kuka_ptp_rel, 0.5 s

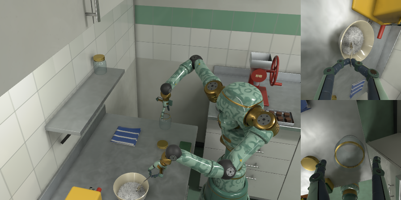R joints 63 114 -81 127 -92 67 -16, 194 -398 105, -1 0 -100, -86 -50 1, 83, tips 0 -49 97, 0 46 99. L joints 59 7 -34 76 -143 87 -2, 544 12 149, 43 -32 -85, 68 -51 53, 0, tips 0 4 96, 0 -5 96. Torso joints 413. Camera 991 763 1118, -43 -72 -55, -86 52 -1

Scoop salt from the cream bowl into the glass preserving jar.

R: PTP_REL {A1 -0.60, A2 -0.54, A3 -1.14, A4 -0.26, A5 -1.04, A6 -1.44, A7 0.41}
L: PTP_REL {A1 -0.14, A2 -0.15, A3 -0.43, A4 -1.66, A5 0.06, A6 -0.97, A7 -0.78}
